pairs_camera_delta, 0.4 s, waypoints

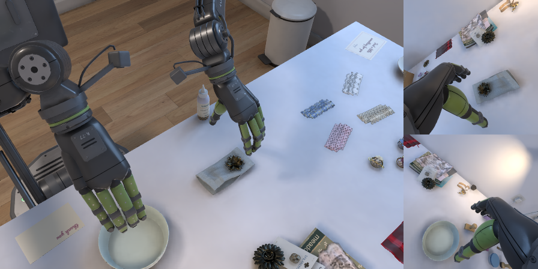R -134 89 575, 0 62 78, 61 62 -49, 96, tips 15 -12 123, 21 106 124, 4 106 125, -13 107 122, -28 104 102. L 68 1 820, -4 65 76, -69 -56 45, 96, tips 16 12 123, 21 -106 124, 4 -105 126, -13 -102 122, -28 -100 104. Camera 1484, -1 -62 -78

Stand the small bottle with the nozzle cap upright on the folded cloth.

R: position x=+0 y=+0 z=+0 rotation rx=+0.0 ry=+0.1 rz=-0.1 | L: position x=-8 y=-23 z=-5 rotation rx=+0.6 ry=+3.3 rz=+3.6 grip=-1 thumb thumb_x=-1 thumb_y=-3 thumb_z=+2 index index_x=+0 index_y=+5 index_z=+2 middle middle_x=-1 middle_y=+1 middle_z=+0 ring ring_x=+0 ring_y=+1 ring_z=+0 little little_x=+1 little_y=+0 little_z=+0
